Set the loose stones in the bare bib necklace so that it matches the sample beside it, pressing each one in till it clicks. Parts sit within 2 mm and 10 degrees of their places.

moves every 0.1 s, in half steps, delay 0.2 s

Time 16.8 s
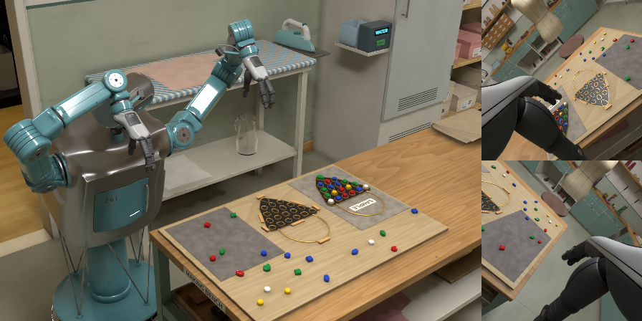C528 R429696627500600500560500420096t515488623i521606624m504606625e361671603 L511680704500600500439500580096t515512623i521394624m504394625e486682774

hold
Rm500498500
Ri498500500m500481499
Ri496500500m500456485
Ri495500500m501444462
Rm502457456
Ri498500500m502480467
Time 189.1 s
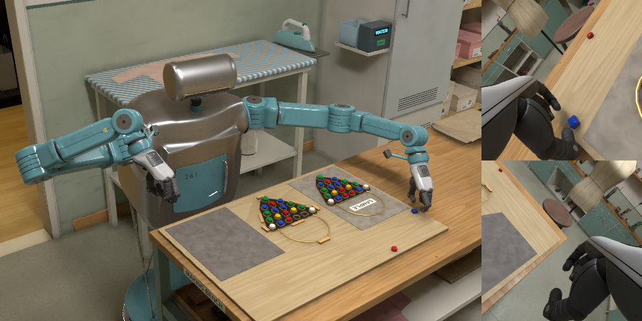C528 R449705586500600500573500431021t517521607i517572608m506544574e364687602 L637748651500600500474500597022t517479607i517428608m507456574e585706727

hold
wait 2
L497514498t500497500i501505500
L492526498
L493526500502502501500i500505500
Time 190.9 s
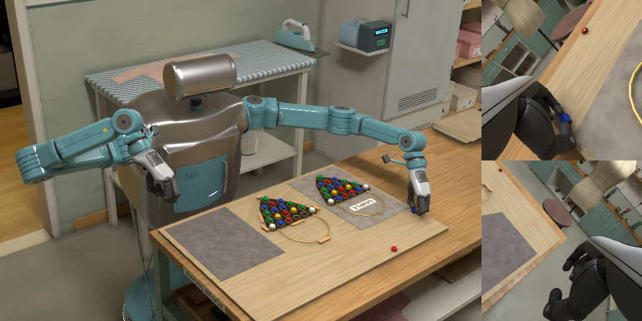C528 R449705586500600500573500431021t517521607i517572608m506544574e364687602 L636753651500600500475500597006t517469607i518441608m507456574e585708727

L500482500t500497498i501506497m500500497
L496466500500498500500m500500497
L469464498500494500500t499496497m500500497
L434472494500492500500
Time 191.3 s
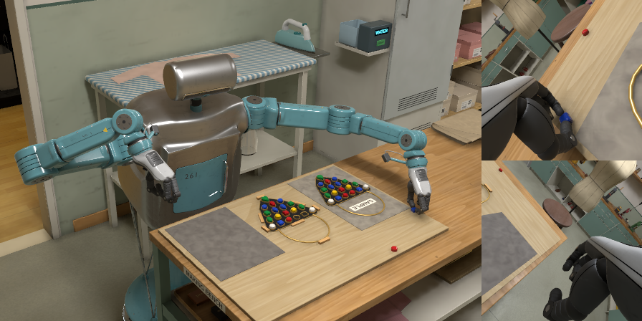C528 R449705586500600500573500431021t517521607i517572608m506544574e364687602 L636751651500600500475500597005t519469607i518441608m507456570e585708727

L402482494500488500500m500500497
L379490493500486500500e494486563
L368496493499484502500
L366496492499484502500m500500497
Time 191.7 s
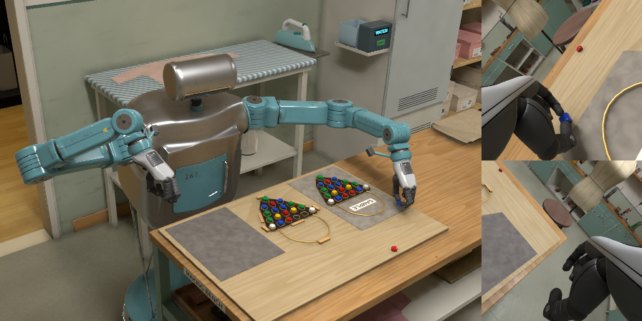C528 R449705586500600500573500431021t517521607i517572608m506544574e364687602 L621745650501600501468500595005t518468607i518441608m507456567e585706736

L367500490501484503500
L367500490501484503500
L367500490499482502500t499497497m500499499
L367500490499482502500
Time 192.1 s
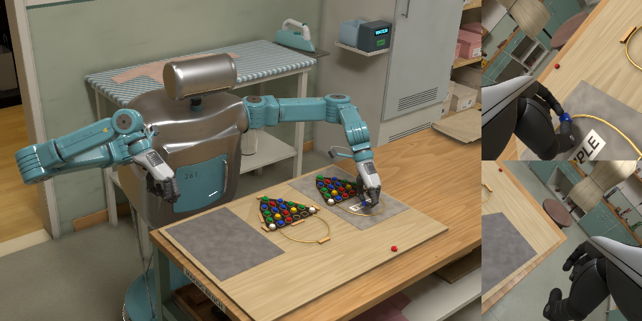C528 R449705586500600500573500431021t517521607i517572608m506544574e364687602 L593745648501600500457500590005t518468607i518441608m507456564e584704743

L367502490501484503500e507498439
L371506492501486503500e504498424
L388508493500486500500e502502420
L412514496500488500500
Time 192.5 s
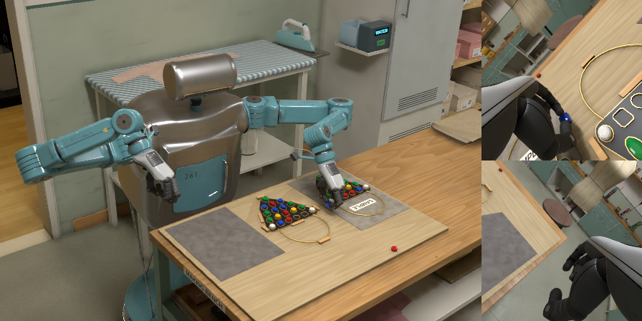C528 R449705586500600500573500431021t517521607i517572608m506544574e364687602 L565745646500600500447500585005t518468607i518441608m507455563e585704735

L451522497
L483528497501498503500
L498520499
hold
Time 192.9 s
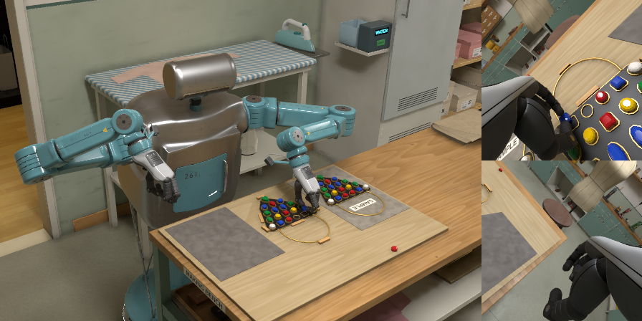C528 R448705586500600500573500431021t517521607i517572608m506544574e364687602 L550749646500600500441500581005t518468607i518441608m507455563e584706721

hold
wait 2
L500500500500502500500
L500502500500506500500
L500508500
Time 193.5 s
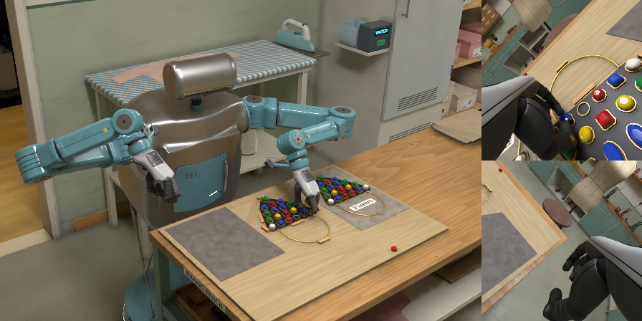C528 R449705586500600500573500431021t517521607i517572608m506544574e364687602 L550750646500600500441500581005t518468607i518441608m507455563e584707721

L502514501
L500510500
hold
hold
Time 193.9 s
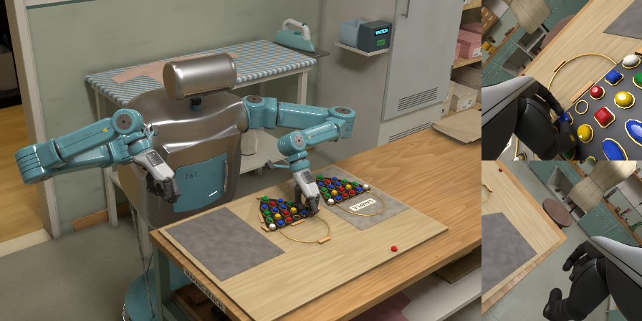C528 R448705586500600500573500431021t517521607i517572608m506544574e364687602 L550752646500600500443500582005t518468607i518441608m507455563e584708722

L500502500t499498499i501505497
L500498500t500499499i501502499
Lt500501500i500499500
L500496500t500502500
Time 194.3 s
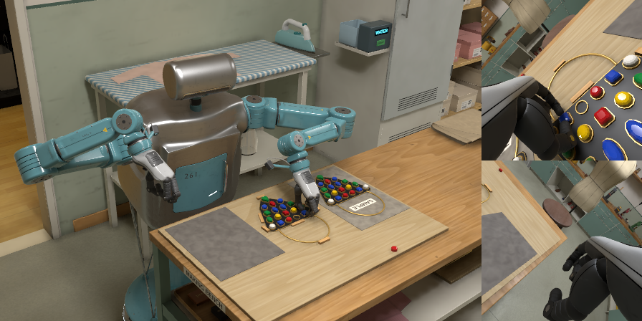C528 R449705586500600500573500431021t517521607i517572608m506544574e364687602 L550752646500600500443500582005t518468607i518441608m507455563e584708722

L500486500t500503501i499498500
L501478498t500503500i499495500m500501502
L509484484t500501500m500501506
L516500472t500500499m500502507
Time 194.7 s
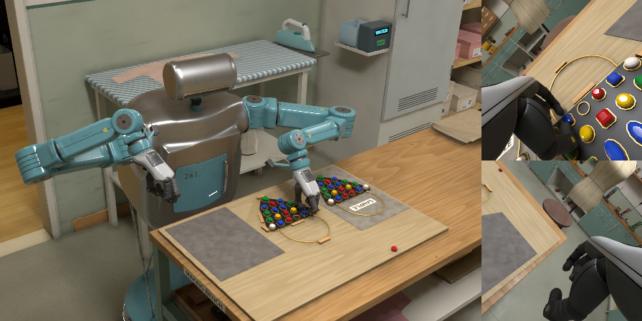C528 R449705586500600500573500431021t517521607i517572608m506544574e364687602 L550750646500600500443500582008t518471607i518439608m507455563e584707722

L509528480m500501507
L498546496m499500506e498516496
L493538505
Lt501501502
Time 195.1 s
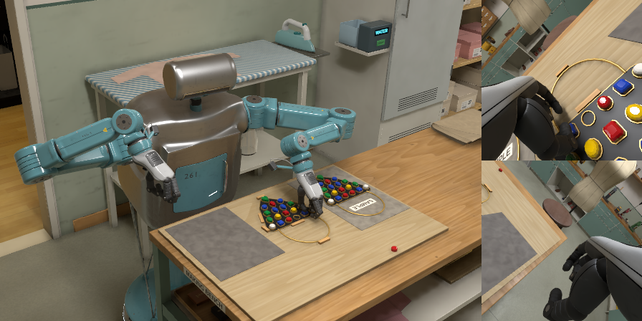C528 R448704586500600500573500431021t517521607i517572608m506544574e364687602 L552751642500600500443500582009t517470605i517435608m507457571e584708720

Lt502503505
L503528499t503504506i500501499
Lt503505507
L505510499t503513509i499494500
L508478498t503514509i499493500
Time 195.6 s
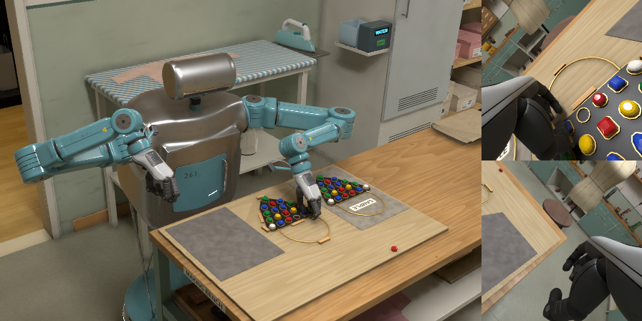C528 R448705587500600500573500431021t517521607i517572608m506544574e364687602 L551752642500600500443500582007t516468601i517435608m506457574e584708720

L514458492t503515507
L526450483498504499500t501510503
L547460467498506499500t499500498
L569474452500506500500t498496497
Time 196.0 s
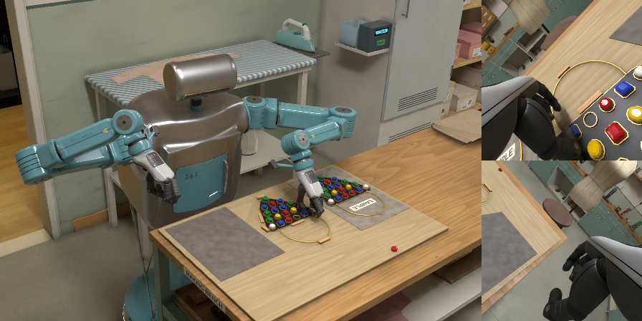C528 R449705586500600500573500431021t517521607i517572608m506544574e364687602 L552747641499600501443499582022t518480609i517429608m506457574e584706719

L585484440500508500500t498495497e500490493
L596490433498510499500e497492482
L603494430498510499500
L604500428498508499500
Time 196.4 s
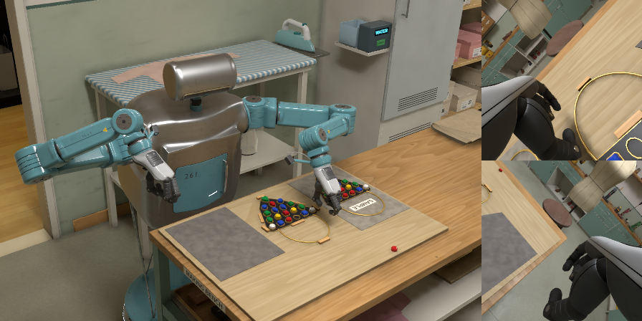C528 R449705586500600500573500431021t517521607i517572608m506544574e364687602 L566741632499600501447499585022t517480607i517428608m506457574e584703719

L604504428498508499500
L605506426499508497500
L598510430499508497500
L590518436498508499500
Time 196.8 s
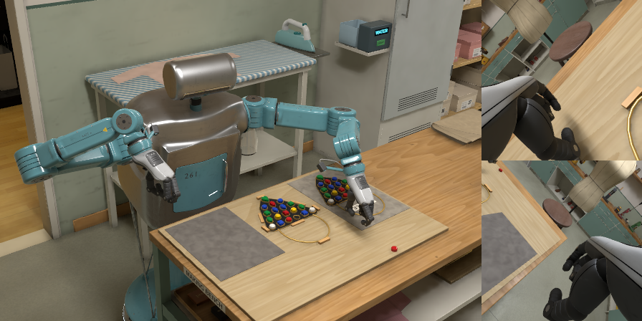C528 R449705586500600500573500431021t517521607i517572608m506544574e364687602 L587741617499600501453499588021t517479606i517428608m506457574e583703711

L574526448498508499500
L551534463498506499500
L529532478499504497500
L512518491
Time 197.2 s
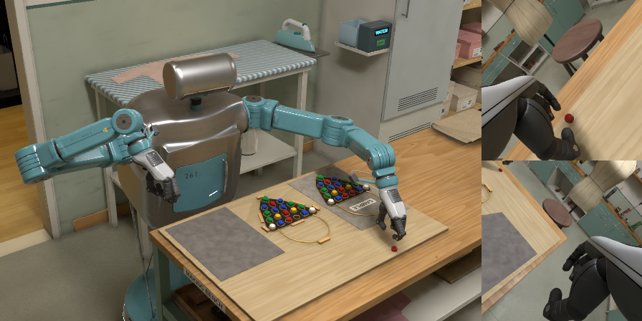C528 R449705586500600500573500431021t517521607i517572608m506544574e364687602 L606744604499600501459499591021t517479606i517428608m506457574e577704695

hold
hold
hold
hold
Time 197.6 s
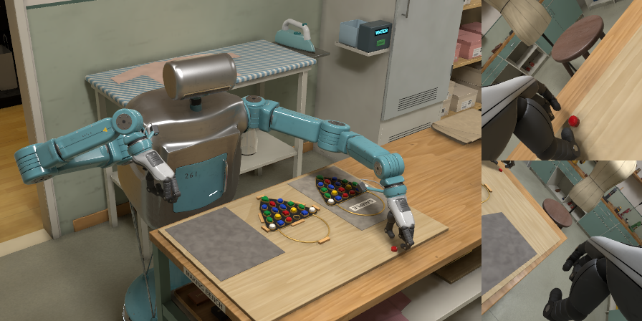C528 R449705586500600500573500431021t517521607i517572608m506544574e364687602 L610748601500600500460500592021t517479606i517428608m506457574e574706690

hold
L497514498t500498500i500505500
L492526498500498500500
L492528498t501496500i501505500
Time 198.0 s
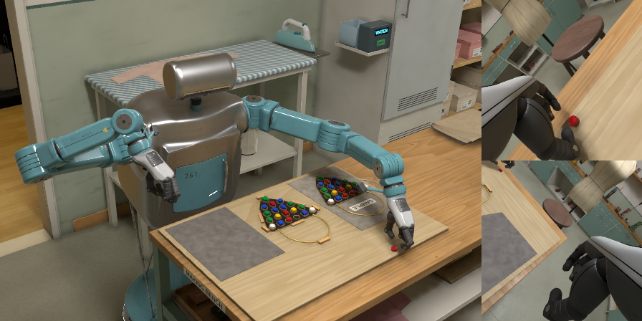C528 R449705586500600500573500431021t517521607i517572608m506544574e364687602 L610748601500600500460500592021t517479606i517428608m506457574e574706690

L497518498500498500500t501496500i501505500e502502504
L498508499i501505500
L500502500t500497500i500505500
Lt500497500i500505500
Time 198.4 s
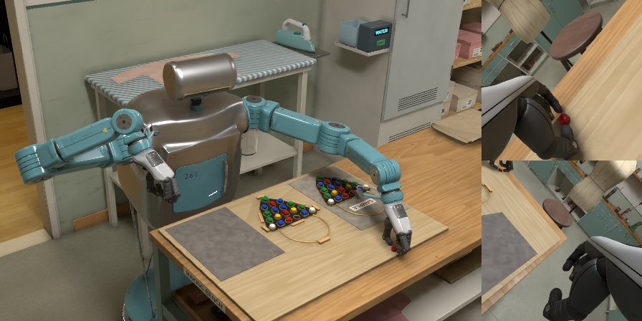C528 R449705586500600500573500431021t517521607i517572608m506544574e364687602 L609753601500600500459500591014t517474607i518435608m506457574e574708690

Lt500497500i500505500
Lt501497500i501506500
Lt500496500i501506500
Li500501499
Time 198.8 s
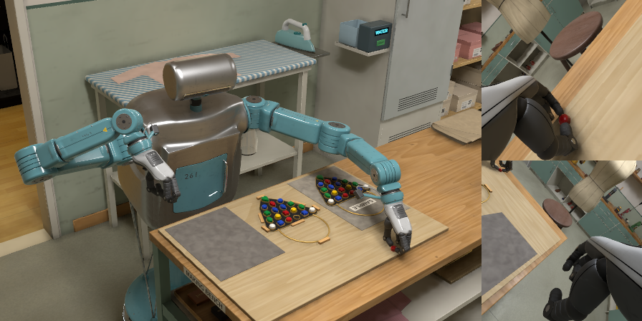C528 R449705586500600500573500431021t517521607i517572608m506544574e364687602 L609753601500600500459500591007t517471607i518440608m506457574e574708691

Lt500499499i500502498
Lt500498498i500504497m500500498
Li501504498m501500497
Lt500497499i501505498
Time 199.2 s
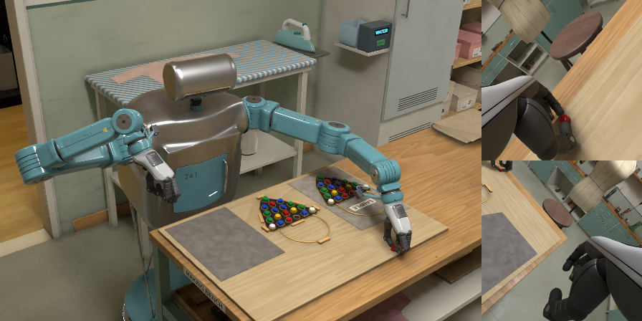C528 R449705586500600500573500431021t517521607i517572608m506544574e364687602 L609753601500600500459500591005t517469607i518441608m506457574e574708690

L500502500t500496498i501506497m500500497
Lm500500497
hold
Lt500495497i501508496m500500497
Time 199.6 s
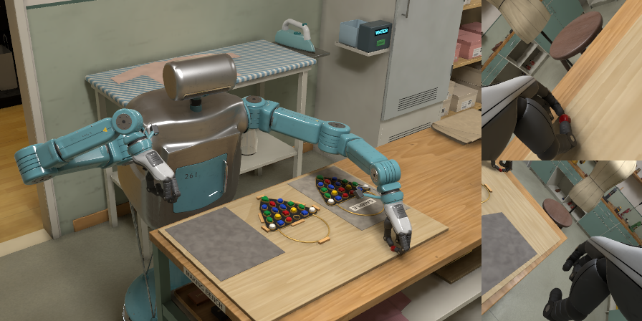C528 R448705586500600500573500431021t517521607i517572608m506544574e364687602 L609753601500600500459500591005t518469607i518441609m506457570e574708690

hold
Lm500500497
L501492498
L501476498m500500497
L487464506500498500500
L464466523500496500500
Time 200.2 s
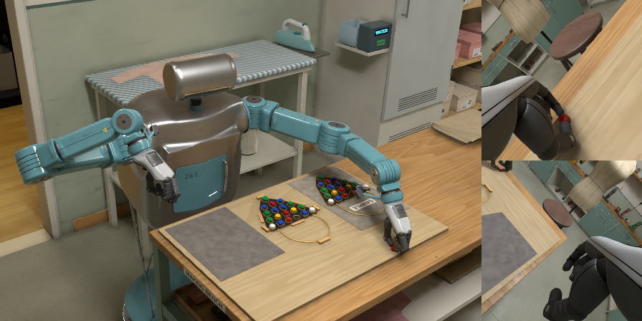C528 R449705586500600500573500431021t517521607i517572608m506544574e364687602 L609753601500600500459500591005t518468607i518441609m506457565e574707690

L438478540500494500500m500499499
L416488553500492500500
L403494560499492502500
L400496562501492503500e519494559
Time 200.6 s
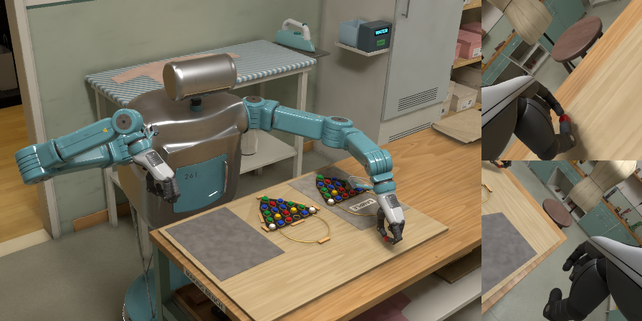C528 R449705586500600500573500431021t517521607i517572608m506544574e364687602 L602746605500600500456500590005t518468607i518441609m506456563e578705698

L398498561502490501500e513492546
L398500561502490501500e508494535
L399502559501490503500e505498524
L401502560501492503500e502498513
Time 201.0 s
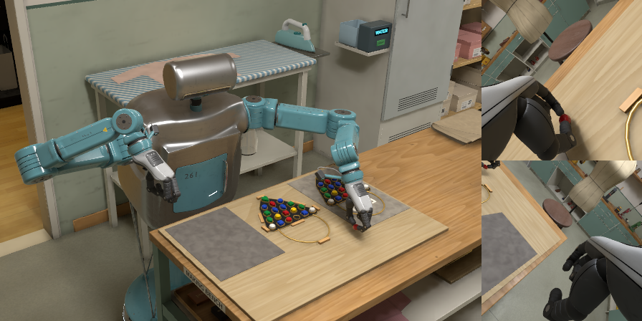C528 R449704586500600500573500431021t517521607i517572608m506544574e364687602 L581745618501600500451501587005t518468607i518441609m506456563e583705711

L401502560502492501500e501498503
L400502562502492501500
L407506557502492501500
L422510547502492501500
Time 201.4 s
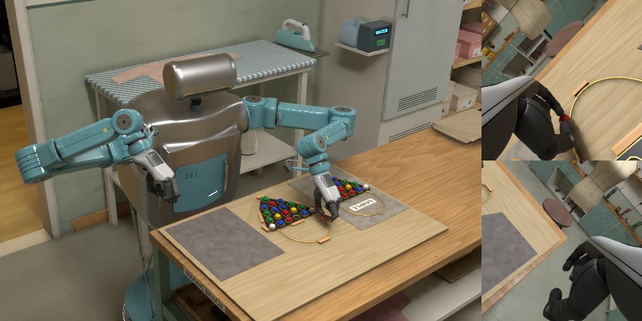C528 R449705586500600500573500431021t517521607i517572608m506544574e364687602 L560745631500600499445501584005t518468607i518441609m506456563e584704715

L446518529
L474526513
L494524503
L500514500502500501500
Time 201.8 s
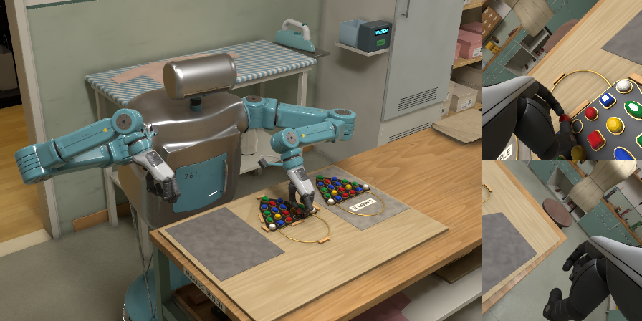C528 R448705586500600500573500431021t517521607i517572608m506544574e364687602 L544747641500600499441501581005t518468607i518441609m506456563e583706711

hold
hold
hold
hold
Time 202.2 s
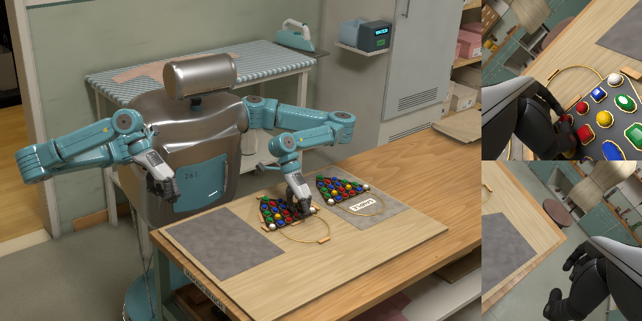C528 R449705586500600500573500431021t517521607i517572608m506544574e364687602 L543751641500600500441500580005t518468607i518441609m506456563e583708711

L499504497500502500500
L499510497
L500514500
hold
L500508500
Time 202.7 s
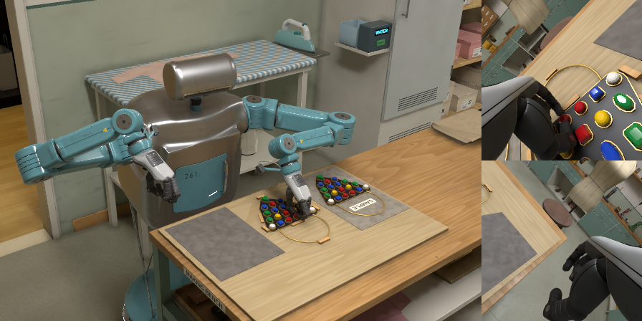C528 R449705586500600500573500431021t517521607i517572608m506544574e364687602 L543752641500600500441500581005t518468607i518441609m506456563e582708711

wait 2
L500504500t500498499i501504498
L500500500t500500501i500501500
L500498500t500501500i500499500
L500496500t500502500i500498500
L500486500t500503500i500497500e499486497
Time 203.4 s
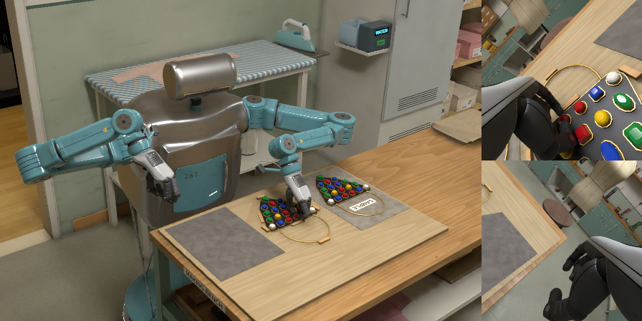C528 R449705586500600500573500431021t517521607i517572608m506544574e364687602 L543752641500600500441500581005t518468607i518440609m506456563e582708711

L502478497t500504500i500496500m500500501e501480498
L511484485t500501500m500501506
L519500474i500498499
L511528481m500500506
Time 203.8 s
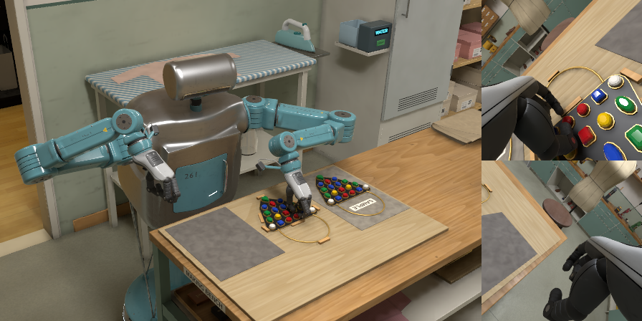C528 R449705586500600500573500431021t517521607i517572608m506544574e364687602 L543749640500600500441500581010t518471607i518437609m506456563e583706711

L498548496m500500506
L493540505
Lt502501502
hold
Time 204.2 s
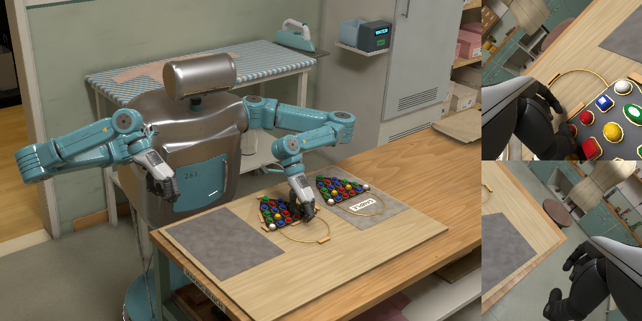C528 R448704587500600500573500431021t517521607i517572608m506544574e364687602 L545751637500600499441500581008t516469604i518436608m506456570e582708710

Lt504504506
Lt504505507
L504510498t504513509i499494500m500500501
L506480497t504517509i498491500
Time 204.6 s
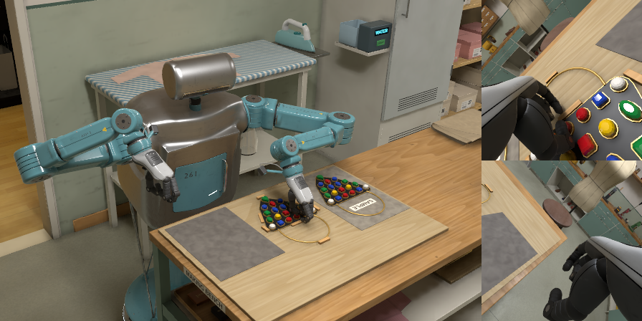C528 R448704587500600500573500431021t517521607i517572608m506544574e364687602 L544752638500600500442500581006t515467601i518436608m506457573e582708710

L509456501500508500500t504518507
L509444508498518499500t501513503i499495500
L520446521498530499500t498501498e513468561
L538454538500536500500t497495497
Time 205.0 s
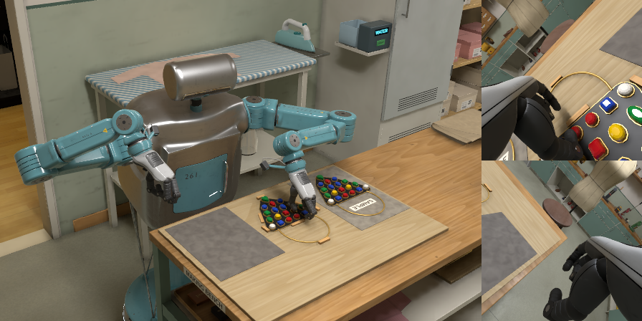C528 R449705586500600500573500431021t517521607i517572608m506544574e364687602 L546746637499600501445499583027t519484609i516427608m506457574e583706710

L556466555500540500500
L569480569500544500500
L573486574500548500500
L572476571500548500500
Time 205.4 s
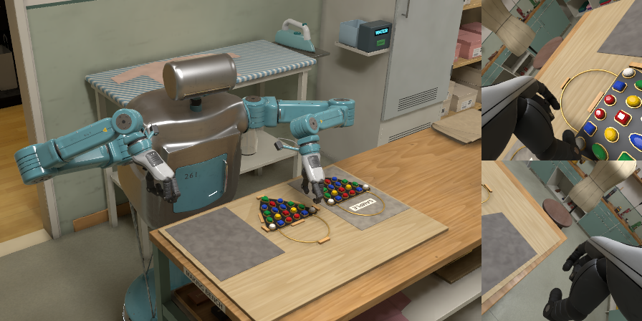C528 R449704586500600500573500431021t517521607i517572608m506544574e364687602 L555737647500600500469500595025t517481607i516426608m506457574e585701728

L568466567500546500500
L562464561500544500500
L553468552502540501500
L542476540503536499500
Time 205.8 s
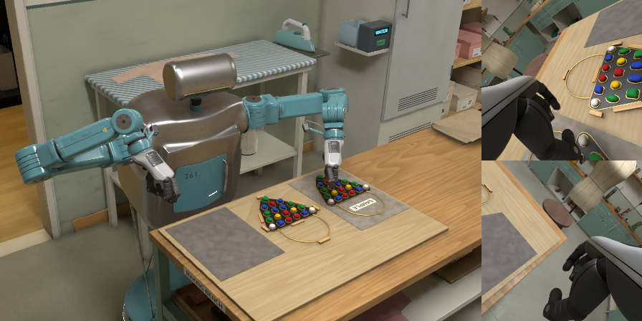C528 R448704586500600500573500431021t517521607i517572608m506544574e364687602 L570732661500600500502500600024t516481607i516426608m506457574e581701753

L526484527501526498500
hold
L502498504
hold
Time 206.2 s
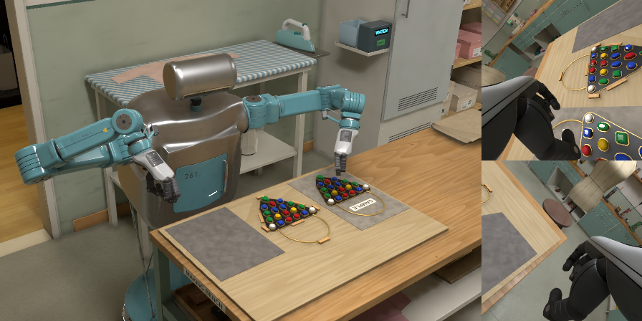C528 R449705586500600500573500431021t517521607i517572608m506544574e364687602 L577727669500600500524500597024t516481607i516426608m506457574e579700759

L501500498500500500500
hold
hold
hold
hold
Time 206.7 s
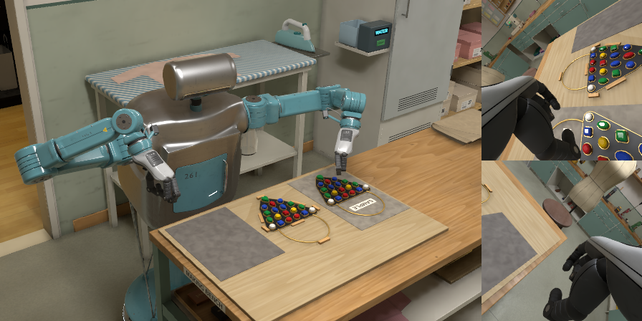C528 R449705586500600500573500431021t517521607i517572608m506544574e364687602 L577727669500600500524500597024t516481607i516426608m506457574e579700759

hold
hold
hold
hold
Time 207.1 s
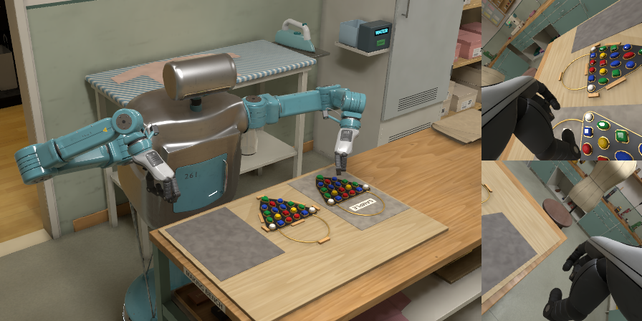C528 R449705586500600500573500431021t517521607i517572608m506544574e364687602 L577727669500600500524500597024t516481607i516426608m506457574e579700759

hold
hold
